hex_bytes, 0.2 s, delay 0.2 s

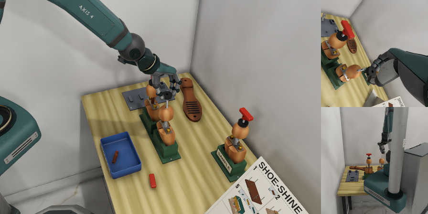R 44 610 699, 15 97 -19, 78 1 63, 28, tips 15 27 124, 21 70 125, 4 69 125. Base. Camera 1687, 3 69 72, 100 -4 0

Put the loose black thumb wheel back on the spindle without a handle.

80680B80B800800800DD4800800800800800800800800800800800800
